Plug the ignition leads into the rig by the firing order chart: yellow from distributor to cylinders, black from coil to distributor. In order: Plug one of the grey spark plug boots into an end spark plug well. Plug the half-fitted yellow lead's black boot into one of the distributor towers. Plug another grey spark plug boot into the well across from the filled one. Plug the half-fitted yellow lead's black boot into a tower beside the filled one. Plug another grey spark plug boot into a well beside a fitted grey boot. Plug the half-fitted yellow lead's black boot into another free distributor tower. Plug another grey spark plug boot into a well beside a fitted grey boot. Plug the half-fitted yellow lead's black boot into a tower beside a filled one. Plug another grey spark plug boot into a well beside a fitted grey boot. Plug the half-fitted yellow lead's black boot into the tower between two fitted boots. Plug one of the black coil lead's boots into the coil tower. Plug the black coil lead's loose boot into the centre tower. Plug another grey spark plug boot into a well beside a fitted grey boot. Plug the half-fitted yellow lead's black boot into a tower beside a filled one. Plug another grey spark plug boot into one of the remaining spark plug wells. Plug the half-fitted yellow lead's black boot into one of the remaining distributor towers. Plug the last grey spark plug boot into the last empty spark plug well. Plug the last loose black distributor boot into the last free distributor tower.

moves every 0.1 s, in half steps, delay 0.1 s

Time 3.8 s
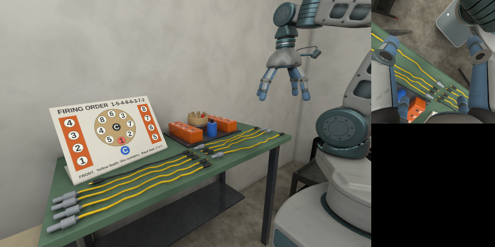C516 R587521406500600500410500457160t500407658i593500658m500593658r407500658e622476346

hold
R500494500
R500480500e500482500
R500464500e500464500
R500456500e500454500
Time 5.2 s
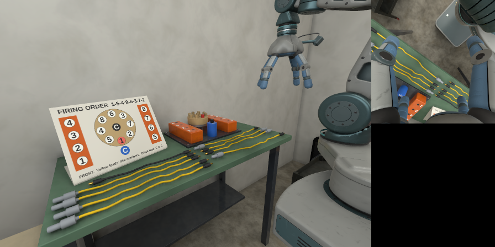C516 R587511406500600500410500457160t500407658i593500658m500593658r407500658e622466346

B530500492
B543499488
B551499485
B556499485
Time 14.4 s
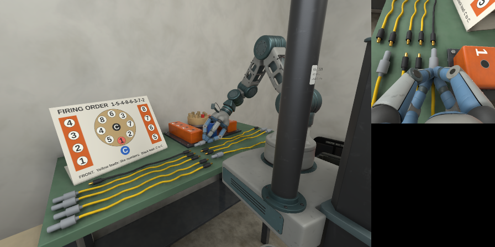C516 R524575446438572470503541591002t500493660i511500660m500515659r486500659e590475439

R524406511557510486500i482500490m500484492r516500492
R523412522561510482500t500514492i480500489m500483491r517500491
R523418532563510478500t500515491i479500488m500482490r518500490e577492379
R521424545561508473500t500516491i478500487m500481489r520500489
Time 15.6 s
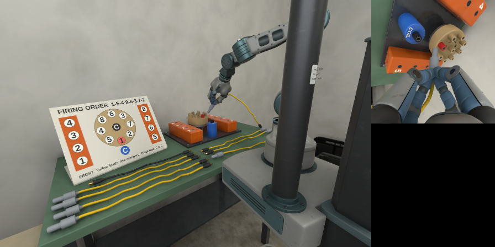C516 R540536487484577561477437574001t500494660i511500660m500514659r487500659e604463403

R513512616516452455500
R507520615511450457500m500489494r512500494
R502526615507448457500t500511494i484500492m500487494r514500493
R495530612504452462500t500512494i483500491m500486493r515500493
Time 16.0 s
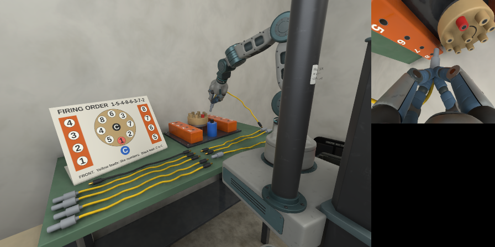C516 R543539511487575564435444552002t500494660i512500660m500514659r486500659e592464413

R487534606501458470500t500513493i482500490m500485492r516500492
R482532587500470480500t500514492i481500489m500484491r517500491
R482528564501484489500t500514492i479500488m500482490r518500490
R488520536500492496500m500483491
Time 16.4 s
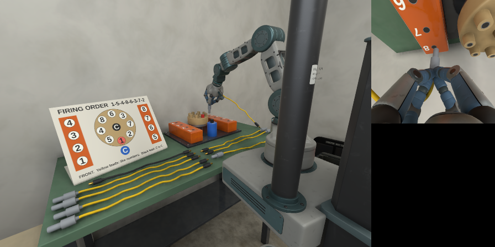C516 R540545530485578561415459533001t500494660i512500660m500514659r486500659e583469430

R493510515t500510495i485500493m500488494r513500494
Ri486500493m500489495r512500495
hold
Rt500511494i484500491m500487493r514500493
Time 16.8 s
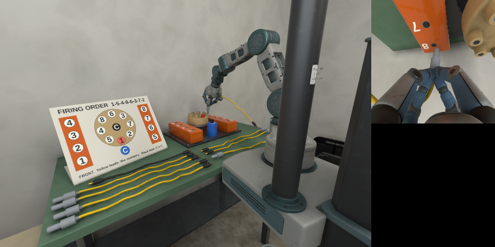C516 R539547533485578560414460531001t500494660i512500660m500514659r486500659e580471434

Rt500512493i483500491m500486492r515500492
Rt500513493i481500490m500484492r517500491
Ri480500489m500483491
Rt500514492i479500488m500482490r519500490
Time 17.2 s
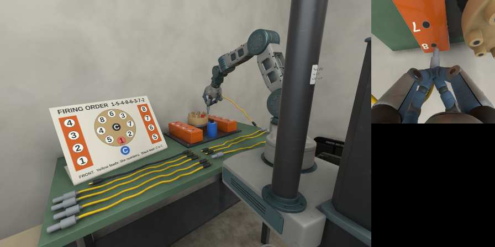C516 R539547533485578560414460531001t500494659i512500660m500514659r486500659e580471434

Rt500515491i478500487m500481489r520500489
Rt500515492i478500488m500482490
Rt500510494i485500492m500488493r513500493
R502502501503500497500t500510495i486500493m500489494r512500494
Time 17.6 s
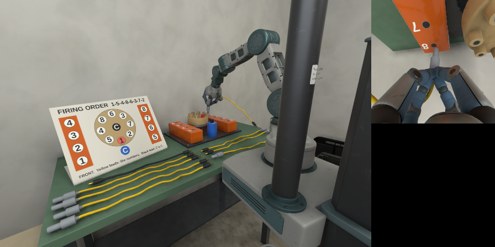C516 R539547533485578560414460531000t500494659i512500660m500514659r486500659e580471434

R502506501507500494500i485500492m500488494r513500494e501508498
R503510499507500494500t500511494i483500491m500487493r514500493
R504510500507500494500t500512493i482500490m500485492r516500492
R503506499t500513493i481500490m500484492r517500491
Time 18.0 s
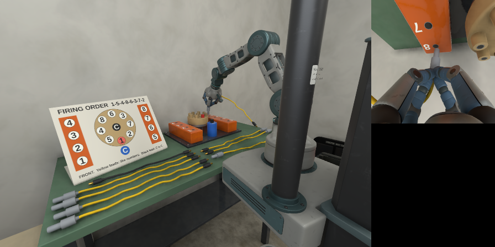C516 R540548534487576564413461529001t500494660i512500660m500514659r486500659e580472434

Rt500514493i480500489m500483491r518500491
Rt500511494i483500491m500486493r515500493
Rt500510495i485500493m500489494r512500494
Ri485500492m500488494r513500493
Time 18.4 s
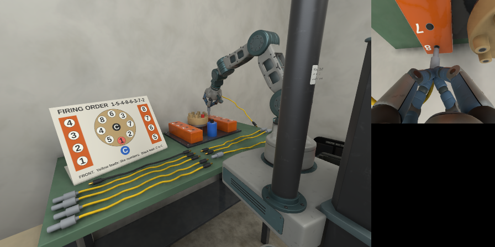C516 R540549533488575565412462529001t500494660i512500660m500514659r486500659e580472434

Rt500511494i483500491m500487493r514500493
R500500500t500512493i482500490m500485492r516500492
Ri481500489m500484491r517500491
Rt500513493i479500489m500483491r518500491
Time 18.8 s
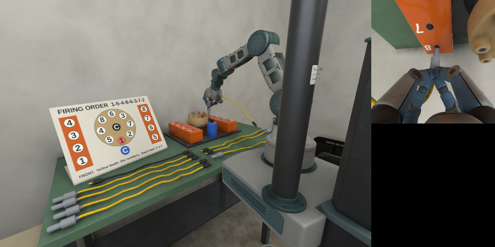C516 R540549534488575565412462529001t500494659i512500660m500514659r486500659e580472434

Rt500514492i478500488m500482490r519500490
Rt500511494i482500491m500486493r515500493
Rt500509495i485500492m500489494r512500494
hold
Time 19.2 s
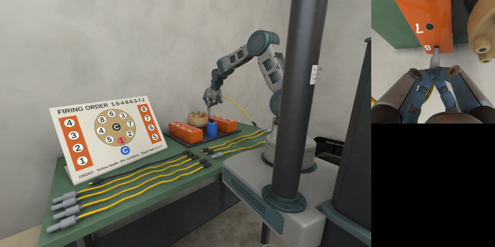C516 R540549534488575565412462529001t500494659i512500660m500514659r486500659e580472434

R500506500t500511494i484500491m500487493r514500493
R500514500i483500491m500486493r515500493
R500520500t500512493i481500490m500485492r516500491
R500518500t500513493i480500489m500483491r518500491
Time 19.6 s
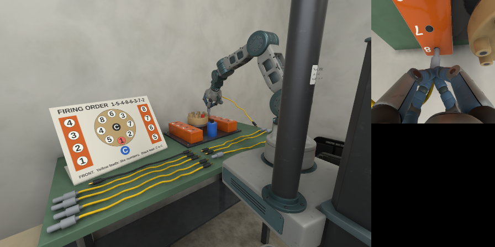C516 R540551534488575565412462529001t500494659i512500660m500514659r486500659e580472434

R498518499t500514492i479500488m500482490r519500490
R500518500i478500488m500481490
R501520498t500512494i482500490m500485492r516500492
R503526499t500509495i485500492m500489494r512500494
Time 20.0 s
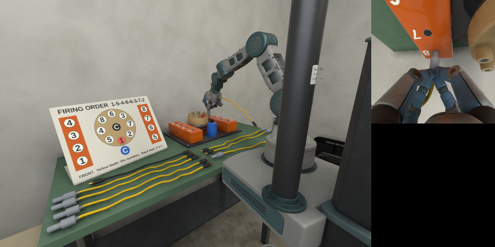C516 R539553534488575565412461528000t500495659i512500660m500514659r486500659e579473435

R502532501
R500530500t500510495i484500492m500488494r513500494
R501538498t500509495i485500493m500488494r513500494
R500544500
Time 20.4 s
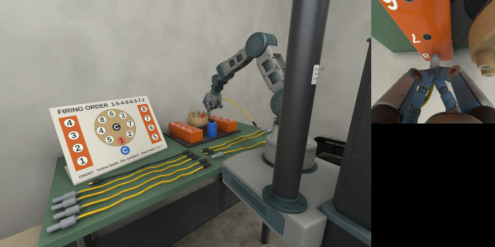C516 R540556533487574566413460528000t500495659i512500660m500514659r486500659e579474436

R500546500
Rt500509495i484500492
R500528500
Rt500510495i483500491m500487493r514500493
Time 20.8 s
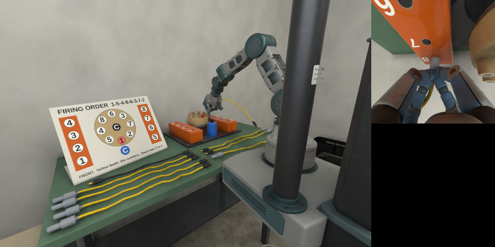C516 R540558533487574566413460528000t500495659i512500660m500514659r486500659e578474437

Ri482500490m500485492r516500492
R500526500
R500514500498500499500t500503496i489500493m500491494r510500494
R499502502500500500500t500491498i501500496m500500497r500500497
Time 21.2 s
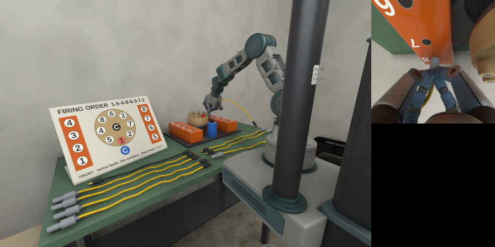C516 R540558533487574566413460528000t500495659i512500660m500514659r486500659e578474437

R499500502t500485499i508500498m500506499r494500499
Rt500486500i508500498m500506499r494500499
R499498502m500505500r494500500
R499494497i503500500r495500500
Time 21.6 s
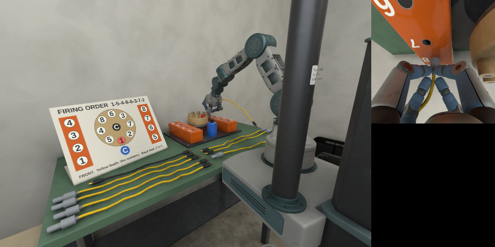C516 R540558533487574566413460528019t500481658i519500658m500519657r482500657e578474436

R503482484m500501500r496500500
R508466468
R511454457m500499500r500500499
R519452449497498497500r502500500
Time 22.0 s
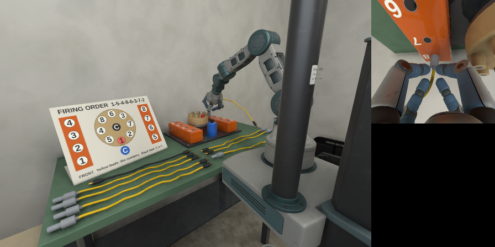C516 R541553529487574567413460528023t500479658i521500658m500521657r477500657e580472433

R544456443486488487500
R574460439475480478500
R598468444468470470500
R611478454460462466500
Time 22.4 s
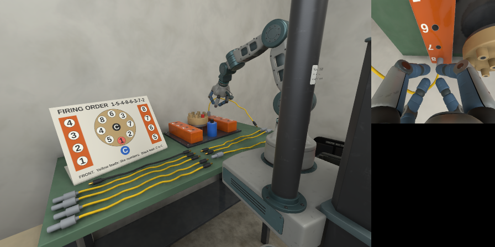C516 R552544517490582557406473522022t500479658i521500658m500521657r479500657e589466422

R620488465457458469500
R625494472456456471500
R630498476454456475500
R627502481455456479500
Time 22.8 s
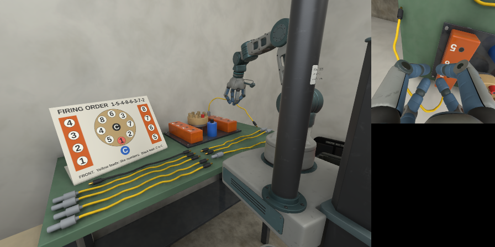C516 R577542508496596528400497496022t500479658i521500658m500520657r479500657e598466421

R619506486459460483500
R602508489466466489500
R578508494477478494500
R554508496488490497500
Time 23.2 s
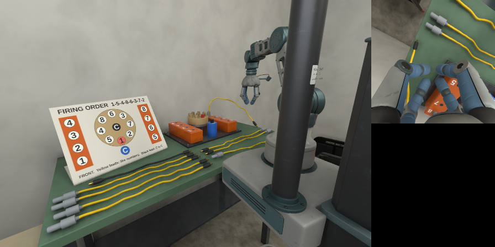C516 R600543505502600501405503470022t500479658i520500658m500520657r479500657e602470431

R529504498
hold
hold
hold
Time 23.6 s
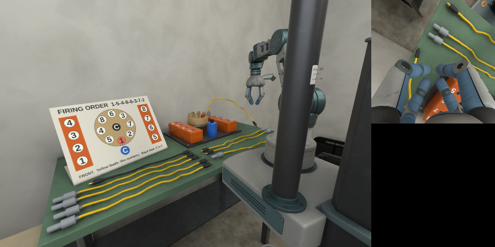C516 R605543504503600498405502468022t500479658i520500658m500520657r479500657e604471434

hold
R507514510500502500500t500498500i502500500m500502500r498500500
R512530521500506500500
R520546533501510503500
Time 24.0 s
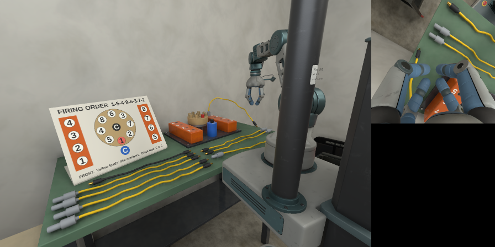C516 R606545506503600498405503469023t500478658i521500658m500521657r479500657e603472435

R522554539501512503500
R525558542504514502500e518534541
R525560542504514502500
R521558532503512503500
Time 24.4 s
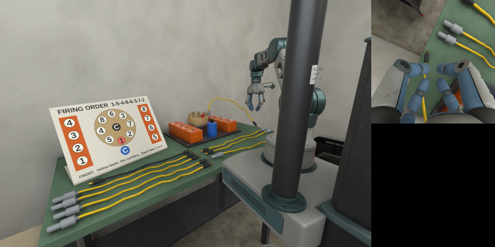C516 R610557514502600499403501477026t500477658i522500658m500522657r477500657e606477443

R511556523502508501500
R503554512502504501500
R499550506
R499542502
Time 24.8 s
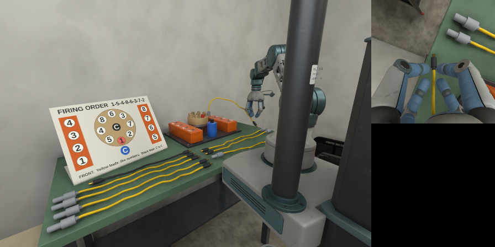C516 R612569518500600499402500483026t500477658i522500658m500522657r477500657e608483449

R497536501t500506500i495500500m500495500r505500500
R497522501
Rt500506500i495500500m500495500r505500500
Rt500506500i494500500m500495500r505500500
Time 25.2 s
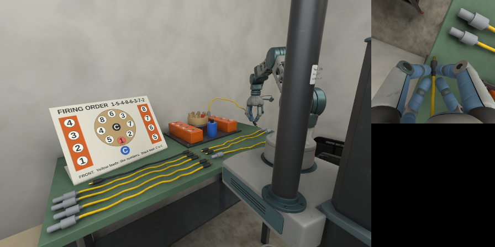C516 R612575519500600500402500483017t500482658i519500658m500519658r481500657e608485451

Rt500506500i495500500m500495500r505500500
Rt500506500i494500500m500495500r505500500
Rt500506500i494500500m500493500r506500500
Rt500506500i494500500m500492499r507500499
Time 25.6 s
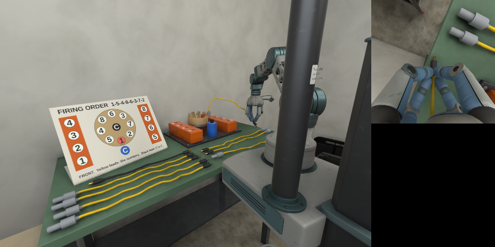C516 R612575519500600500402500483009t500489658i513500658m500517659r483500659e608485451

Rt500507499i494500499m500496498r503500498
Rt500508499i492500499
Ri491500498
Rt500507498i490500498
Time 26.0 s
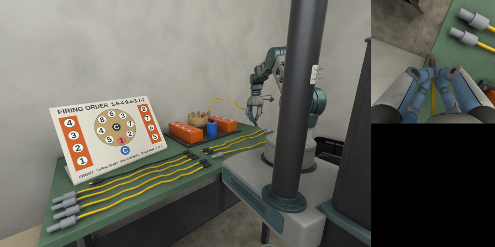C516 R612575519500600500402500483005t500492660i512500660m500516659r483500659e608485451

Rt500509495i488500494m500490496r509500496
R500498500t500521487i472500482m500474485r526500486
Rt500532477i456500464m500458469r541500470
Rt500533475i454500460m500457466r543500467
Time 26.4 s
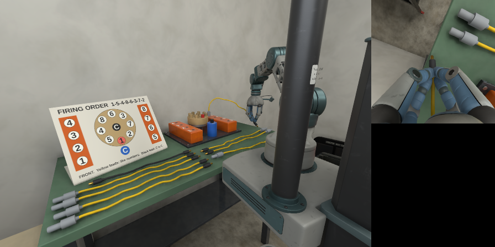C516 R612575519500600500402500483001t500493660i510500660m500514658r486500658e608485451

Rt500529479i459500467m500463472r537500473
Rt500526483i464500473m500468478r531500479
R496498498t500522487i469500479m500474483r526500484
R486484498t500518490i475500484m500479488r520500488
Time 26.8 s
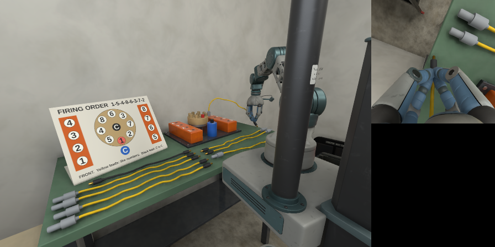C516 R612574519500600500402500483000t500494659i510500660m500512658r487500657e608485451

R471466496502502501500t500514492i480500488m500485492r515500492
R449448492505504503500t500510495i486500493m500491496r509500496
R431434488509506504500i486500493
R411426488512508508500r509500496
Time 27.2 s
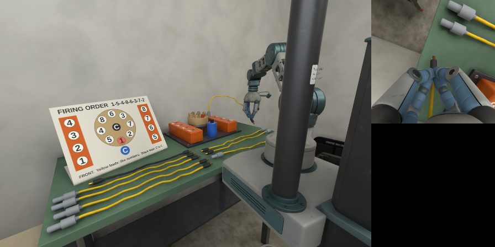C516 R606568518500600502401500484000t500493660i511500660m500513658r487500658e606481448

R396426487515510511500
R386430485517512512500t500511494i485500491m500489494
R381436485517514512500t500512494i483500491m500488494r512500494
R377442485517514512500t500513493i482500490m500486493r513500493
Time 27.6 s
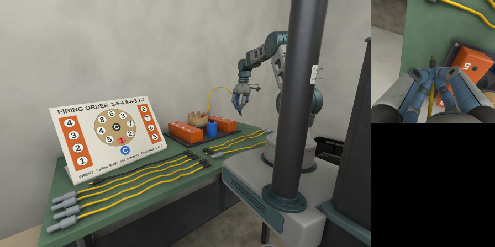C516 R582551515493599515400494492001t500493660i511500660m500513658r486500658e599473437

R376448487517512515500t500510495i486500493m500490495r510500495
R374454486517512515500e474488466
R372460485517514515500
R372468487518514517500
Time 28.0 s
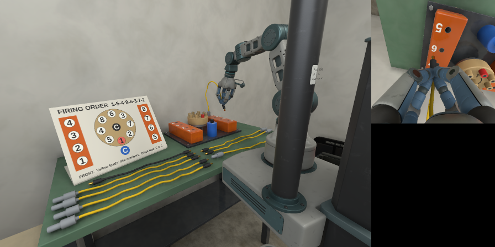C516 R556541512486595528401485501001t500493660i511500660m500513658r486500658e593468429

R367474487520514518500
R367482487519514520500
R371492489518512519500t500511494i484500491m500489494r511500494
R383502490515510516500t500512494i483500491m500487494r512500494
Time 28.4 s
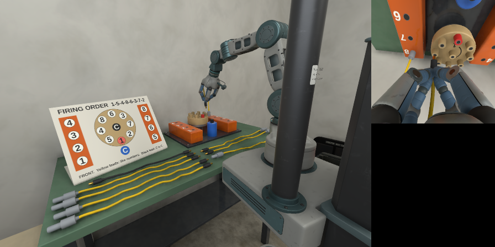C516 R527536510477587543405471508001t500493660i511500660m500513658r486500658e585467424

R398510493512508512500t500513493i482500490m500486493r513500493
R423516495508504506500t500514492i480500489m500485492r514500492
R448516498505502503500i479500488m500484491r516500491
R474510499t500515491i478500487m500483490
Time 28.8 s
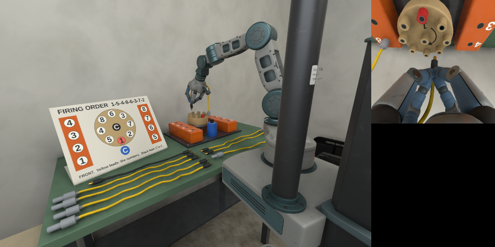C516 R508538509474582550407464510000t500493660i511500660m500513658r486500658e574467426

R492504498t500516491i477500486m500482489r518500490
Ri476500486m500480489r519500490
Rt500517490i475500485m500479488r520500489
Rt500518490i474500484m500478487r521500488
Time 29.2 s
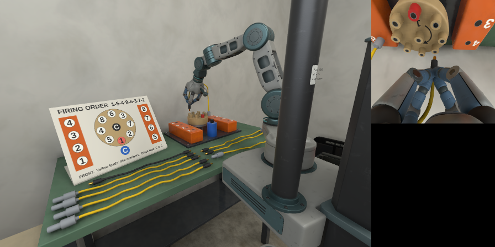C516 R506539509473582551407464510000t500494659i511500660m500513658r487500658e572468426

R500506500t500519489i473500483m500477486r522500487
R499516502499500497500t500519488i471500482m500476485r523500486
R499522502497500497500t500520488i470500481m500475485r524500485
R499522502t500517490i475500485m500479488r520500489
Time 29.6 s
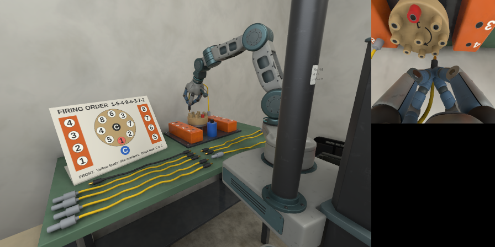C516 R505541509474582551407465510000t500494659i511500660m500513658r487500658e571468427

R500520500t500513493i481500489m500485492r514500492
R500518500t500509495i486500493m500490495r509500496
R501520498
R501526498
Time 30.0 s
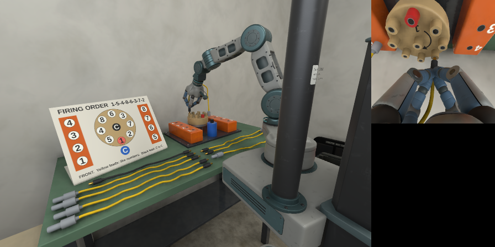C516 R505544509474582551407465510001t500494660i511500660m500514658r486500658e570469428

R503532499t500511494i484500491m500488494r511500494
R503534497t500512494i483500491m500487494r513500494
R502536496t500510495i485500492m500489495r510500495
R501532498
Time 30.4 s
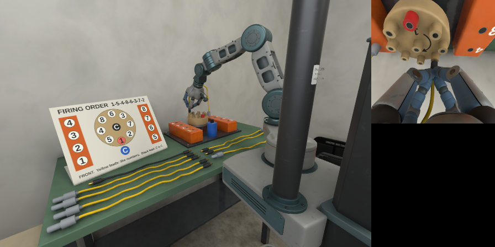C516 R506546509473581552407463510001t500494659i512500660m500513658r486500658e570469428

hold
hold
hold
R502512501496500498500t500508495i487500493m500491495r509500496
R500502500500500500500t500499497i496500495m500497497r503500497
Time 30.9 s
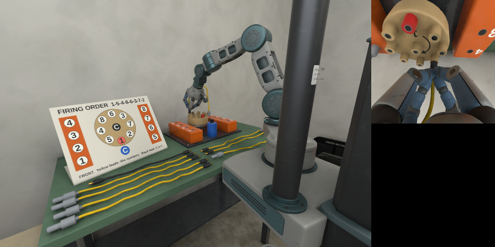C516 R505547509473581552407464510001t500494659i512500660m500514658r485500658e570469428

R499502502t500487500i505500497m500504499r497500499
Rt500485500i508500498m500506500r495500500
R499502502t500489500i507500499m500506500r495500500
R500498500m500506500r495500500
